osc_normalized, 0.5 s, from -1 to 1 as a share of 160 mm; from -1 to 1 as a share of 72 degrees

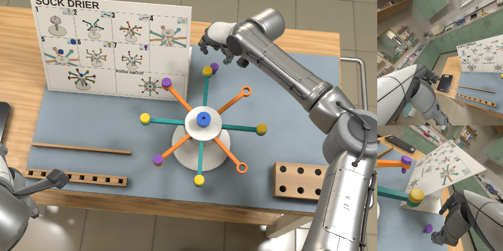R 667 -613 122, -1 0 -100, 95 32 0, 30, tips 13 18 134, 16 83 135, 7 47 80, -11 43 72. L 559 -49 483, 0 0 -100, -100 0 0, 104, tips 9 10 133, 25 -112 135, 6 -113 135, -11 -113 131. Base. Camera 258 -165 1165, 27 -23 -94, -64 -77 1

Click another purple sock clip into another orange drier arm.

[0.000, -0.006, -0.199, 0.000, 0.000, 0.000, 0.40, 0.000, 0.000, 0.000, 0.000, 0.000, 0.000, 0.000, 0.000, 0.000, 0.000, 0.000, 0.000, 0.000, 0.000, 0.000, 0.000, 0.000, 0.000, -1.00, 0.000, 0.000, 0.000, 0.000, 0.000, 0.000, 0.000, 0.000, 0.000, 0.000, 0.000, 0.000, 0.000, 0.000, 0.000]
